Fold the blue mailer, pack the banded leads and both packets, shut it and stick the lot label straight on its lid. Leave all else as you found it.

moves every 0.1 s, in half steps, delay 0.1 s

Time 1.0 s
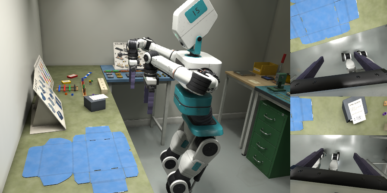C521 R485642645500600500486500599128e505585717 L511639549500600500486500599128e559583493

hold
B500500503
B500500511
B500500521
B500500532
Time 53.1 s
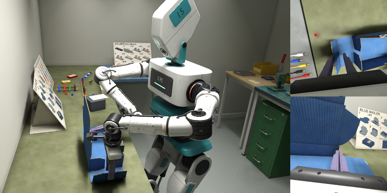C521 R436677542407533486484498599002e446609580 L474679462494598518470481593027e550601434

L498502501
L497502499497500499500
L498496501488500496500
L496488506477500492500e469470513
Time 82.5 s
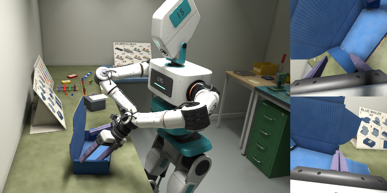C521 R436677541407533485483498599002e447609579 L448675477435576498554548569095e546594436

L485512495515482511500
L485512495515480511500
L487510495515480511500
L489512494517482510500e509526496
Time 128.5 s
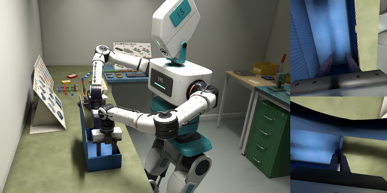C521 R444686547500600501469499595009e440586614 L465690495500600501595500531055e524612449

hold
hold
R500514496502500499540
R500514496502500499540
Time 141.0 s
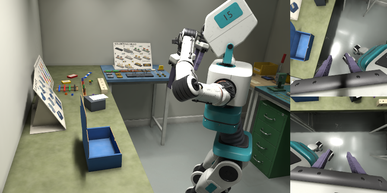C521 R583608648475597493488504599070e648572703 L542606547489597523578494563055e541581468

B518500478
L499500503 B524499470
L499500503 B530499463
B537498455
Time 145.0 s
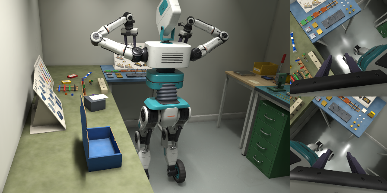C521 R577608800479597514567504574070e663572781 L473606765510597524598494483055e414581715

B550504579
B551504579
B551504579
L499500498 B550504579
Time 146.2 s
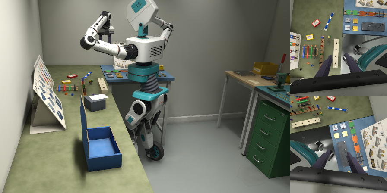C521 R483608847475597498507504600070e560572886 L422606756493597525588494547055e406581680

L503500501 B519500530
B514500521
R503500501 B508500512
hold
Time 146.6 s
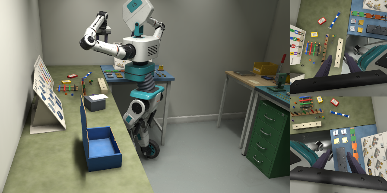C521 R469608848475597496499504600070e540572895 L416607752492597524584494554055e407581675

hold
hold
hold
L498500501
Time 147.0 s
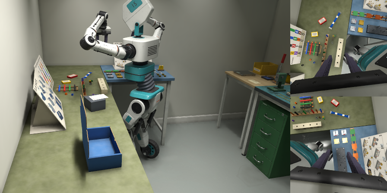C521 R469608848475597496498504600070e539572895 L417606752491597524584494554055e407581674

hold
hold
hold
B500500507
B500500523
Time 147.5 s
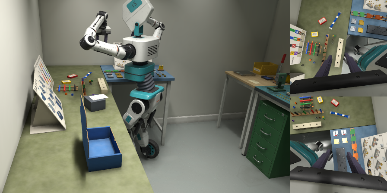C521 R469608848475597496498504600070e539573895 L417606752491597524584494554055e407581674

B500500540
B500500549
R497500499 L499500498 B500500548
B500500538
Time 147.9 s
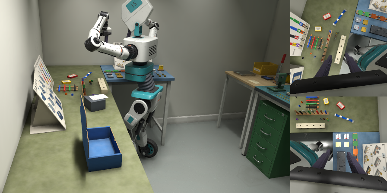C521 R459608843476597493486504599070e525573898 L419606741488597523576494564055e417581664

R500500500 B500500520
R503500501
hold
L501500502
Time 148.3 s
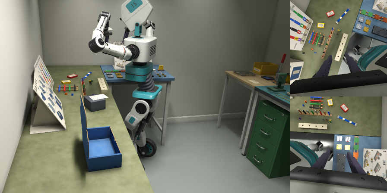C521 R455608840476597491481504598070e515572899 L420606737487597522573494568055e425581658

hold
hold
R485510500500494500484 L489510511501498502540
R467522498500486500500 L474522526502498504540
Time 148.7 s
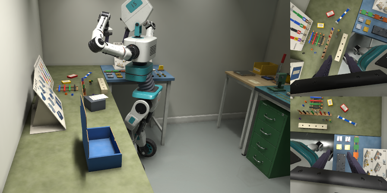C521 R455608840476597491480504598070e516572899 L420607737487597522573494568055e425581658

R443540498502478499500 L455536544502496506540
R425552496502470499500 L441548557505492507540
R412560495501464502500 L430556568505492507540
R403566496502458504500e437504494 L425562574506492508539
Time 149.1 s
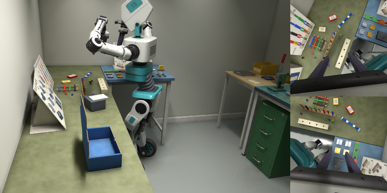C521 R441618840479597487462504592054e508573899 L410616748482596524570495571091e420582663

R402568497503456503500e428504488 L423564577506490510500
R401568495503456501500e420510485 L423562577506490510500
R399568496501456502500e419516481 L422562578506492510500
R399568496502456504500e417520476 L422564578507492512500
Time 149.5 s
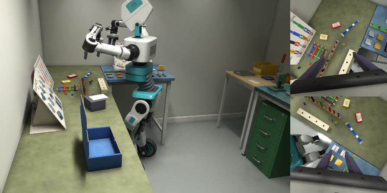C521 R420633839485597483433503574054e492574897 L393630765475593525565497576119e411585674

R401568495503456503500e414526470 L422562578507490512500
R401568495503456503500e414532464 L423562575506490510500e468520563
R400568498502458504500e413536458 L423564575506492510500e474522563
R400568498502458504500e414542449 L421562576506492510500
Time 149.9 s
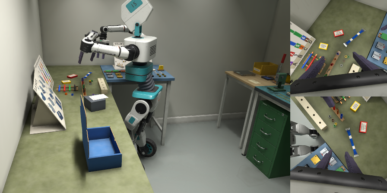C521 R398648838491597480412502548054e472580891 L377644782467590527560499580119e403590687

R400568498503458503500e414550438 L421562576506490510500
R403568496503460503500e416552427 L421562576507490512500
R419570497501466502500e428550426 L423562575507492512500
R436568498501474502500 L426562573506492510500
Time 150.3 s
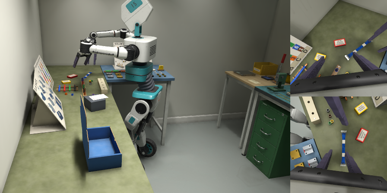C521 R377663838497598479402501519054e453591877 L360658799458587528555499584119e398596703

R463556500502486504500 L435564563504492509500
R485540500 L449564549504494509500
R496518502 L470554527
L489540509
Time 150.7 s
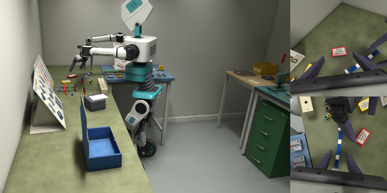C521 R371675838498598479400501510054e445599867 L348672811452584528551500586119e397605719

L496520502
hold
hold
hold
R498510496500500500489 L494508502500498500479
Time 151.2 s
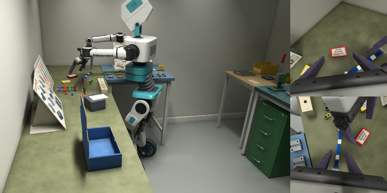C521 R371674838498598479400500510054e445599868 L347676812452583528551500586119e397609721

R500522494 L490518506
R499536492 L485530511
R499542492 L479536511
R498544490 L477538514
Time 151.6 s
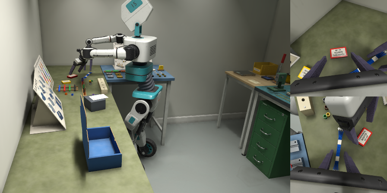C521 R370679837498598479400500510042e444602867 L345680813452583528550500587098e398611723

R498542490 L479534513e507514521
R499532492 L485526511e505508517
R500522496 L490516506
L497508503
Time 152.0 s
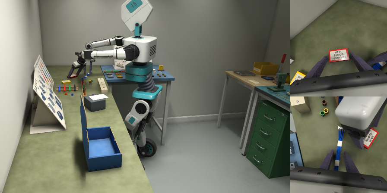C521 R370688835498598479400500510043e443607865 L340687816452583528550500587098e399615728

L498502501
R500500500
hold
R500500500500500500494 L500500500500500500494
hold
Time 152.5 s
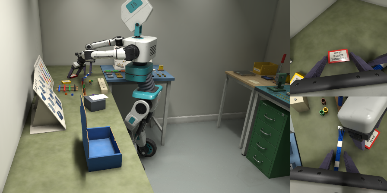C521 R370689834498598479400500510043e443608865 L340688816452583528550500586098e399615729

hold
R500500500500500500494
hold
R500500500500500500494 L500500500500500500494
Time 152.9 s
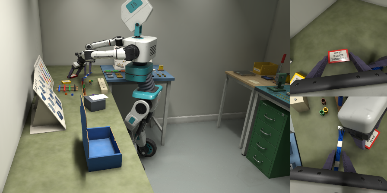C521 R370689834498598479400500510030e443608865 L340688816452583528550500586092e399615729

hold
R500500500500500500494 L500500500500500500494
hold
R500500500500500500494
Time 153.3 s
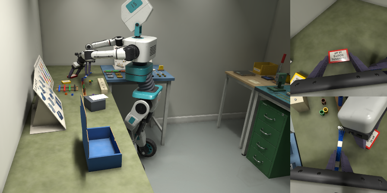C521 R370689834498598479400500510018e443608865 L340688816452583528550500586084e399615729

L500500500500500500494
R500500500500500500494
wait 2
L500484500500500500504
L500462500
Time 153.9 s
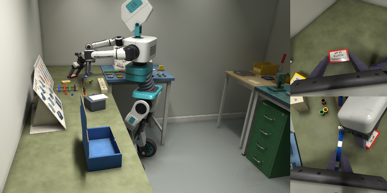C521 R370689834498598479400500510017e443608865 L340688816452583528550500586083e399615729

L502434499
R500498500 L507416495
R500484500e499484498 L522406480498502496500e489446463
R500466500 L539406462498506494500
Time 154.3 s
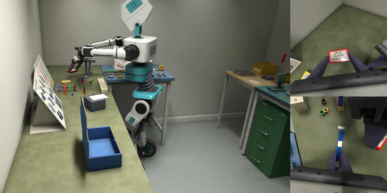C521 R370689834498598479400500510017e443608865 L341672815452583528550500586083e398609727

R499442498 L557420444497508493500
R498422496500502500500 L570438432497508493500e500460420
R496408480500514500500 L574446428494508492500e506460420
R495408461500528500500 L578446427494508490500e511464426
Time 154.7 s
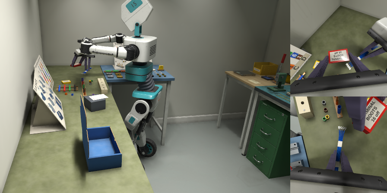C521 R370675834497598479401500512017e444601866 L354656803457585529555500583083e397599712

R492428443500538500500 L577448425494508490500e515470427
R487452432499546498500 L577448425494508492500e520472427
R486464428499550498500 L577448425494508492500e523474430
R488466429500552500500 L577450425494508490500e526476433
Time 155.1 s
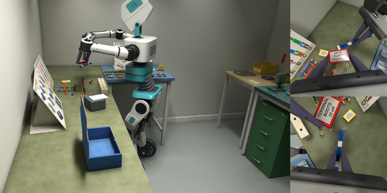C521 R367660821491598481409500542017e443591862 L371643786463589528560500580083e400591695

R489468431500552500500 L578448427494508490500e529478434
R487468432498550501500 L580448426494508490500e531480440
R488470438498546501500 L577448425494508490500e535482442
R491476447500538500500 L577446425495508489500e537486444
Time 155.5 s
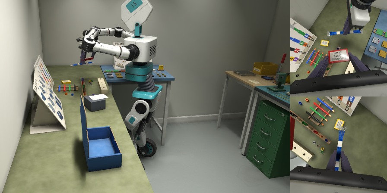C521 R365653805485598486432500573017e441584853 L388632769471592527565499576083e407586680

R494482464500528500500 L578446427495508489500e541484446
R496488476500518500500 L578448427494508490500
L578446427494508492500
R499498498 L576446428494508492500
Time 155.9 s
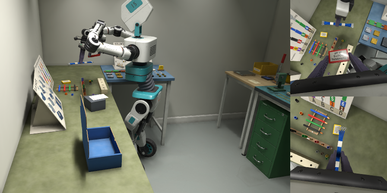C521 R363650798483598489447500585017e439581845 L404620753478594525569497572083e416583667

L570452434494508490500
L561460443494508492500
L543470458497506493500
L528480473
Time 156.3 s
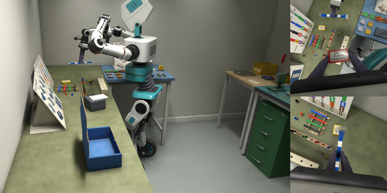C521 R363650798483598489447500585017e439581845 L418610739484596523573496568083e423582659

L513490488
hold
hold
hold
hold
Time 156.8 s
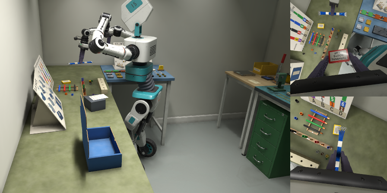C521 R363650798483598489447500585017e439581845 L421608737485596523573495568083e425582658

B498500502
B491500507
L502500499 B481500515
B472499524
R503496497 B463499532
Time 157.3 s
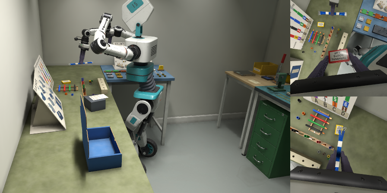C521 R366650794483598488445501583017e441581842 L425608734485596522572495569083e431582655

R501498497 L504498498 B455499539
B448498544
R503498497 B442497549
B438497553
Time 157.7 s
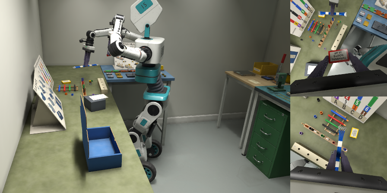C521 R383650772485598487436500576017e452581829 L448608719483596521563495577083e464582642

L502500499 B435497556
B433496557
B433496557
B435496557
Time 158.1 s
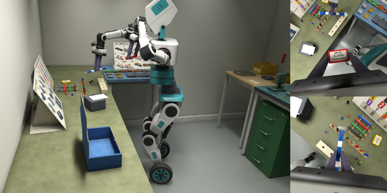C521 R412650744487598484423500564017e470581812 L486608704479596518549495587083e514582630

B437497555
B441497551
B446498546
B453498541
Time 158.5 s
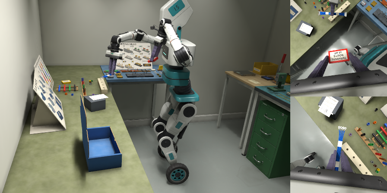C521 R445650722490598482414500551017e491581799 L525608695476596514534495594083e565583627

L496500502499500498500 B460498534
B468499527
B477500520
R498500501 B487500512
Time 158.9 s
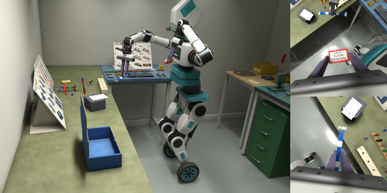C521 R468650712491598481409500541017e505581793 L550608693475596511523495597083e597582630

R496502502 L496502500 B496500505
B503500506
B507500515
B510500526
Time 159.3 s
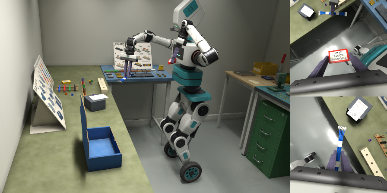C521 R472650709492598481408500538017e507581791 L555608693475596510520495598083e603582631

B512501536
R501500497 L502500499 B515501544
B519501552
B522501559
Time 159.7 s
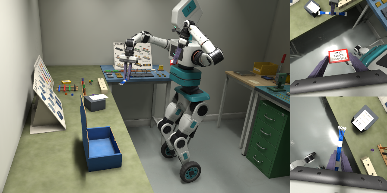C521 R474650693494598480404500528017e500581778 L558608686474596507510495599083e613582629

L499500498 B524501565
R502498499 B525502570
R502498499 L502500499 B526502574
B528502577
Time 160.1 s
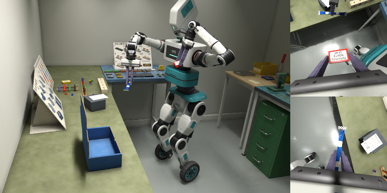C521 R481650665498598480400500509017e490581753 L565608674473596502490495599083e630582629

B529502579
B529502579
R502500499 B528502577
B527502575
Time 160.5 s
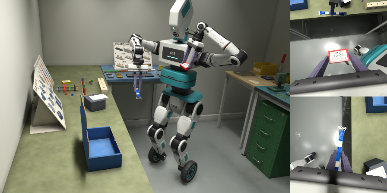C521 R497650632503598480401500485017e485581720 L577608661474596496466495594083e651582634

B526502571
B524502566
B522501560
R498498501 B519501554
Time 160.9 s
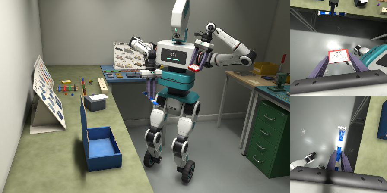C521 R519650607508598481407500463017e487581690 L590608653475596490447495584083e668582643

B516501546
B513501537
B511500528
R498500501 L498498501 B507500519
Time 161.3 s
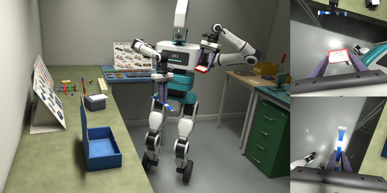C521 R536650593510598482413500450017e493581671 L600608649477596487435495576083e679582650

B503500509
R498498501 L498500501 B504500500
R499498503 B511500495
B522500491
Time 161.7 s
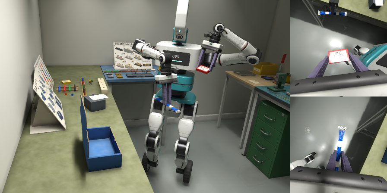C521 R540650590511598482415500447017e494581666 L602608648477596486432495573083e680582652

B533499488
B542499485
B549499482
B556499479
